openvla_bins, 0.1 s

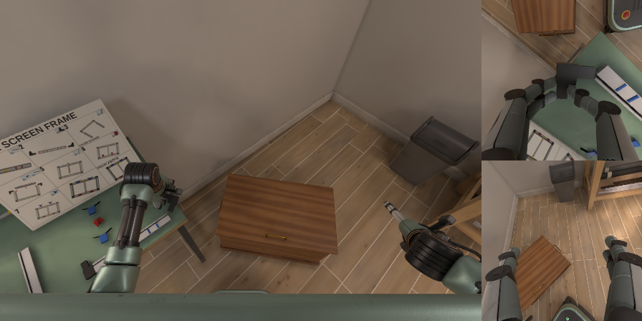R 485 185 656, 47 0 89, 63 71 -33, 126, tips 0 -75 146, 12 74 147, -12 74 147. L -265 125 815, -3 37 93, -25 90 -36, 15, tips 0 17 145, 12 -16 147, -12 -15 146. Base. Head 0 56. Camera 801, 0 -56 -83

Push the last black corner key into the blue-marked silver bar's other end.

128 128 128 128 128 128 255 128 128 128 128 128 128 128 128 128 133 129 129 121 138 149 1 128 128 128 128 128 128 128 128 128 128 128 128 128 128
